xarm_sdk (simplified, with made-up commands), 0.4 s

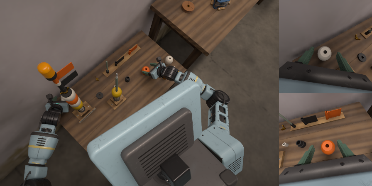R 658 -295 688, 67 24 -71, 33 -94 0, 75. L 699 273 689, 63 -29 -72, -42 -91 -1, 74. Base. Camera 297 114 1698, 22 -26 -94, -47 -87 13
right.set_servo_cartesian([657.9, -295.2, 688.2, -179.8, -45.0, 19.2])
right.set_gripper_position(578)
left.set_servo_cartesian([698.5, 272.7, 689.5, -179.4, -44.2, -25.5])
left.set_gripper_position(570)
base.move(0.0, 0.0, 0.0)

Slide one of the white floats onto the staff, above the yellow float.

right.set_servo_cartesian([657.9, -295.3, 688.2, -179.8, -45.0, 19.2])
left.set_servo_cartesian([707.5, 266.9, 663.9, -179.4, -44.4, -25.4])
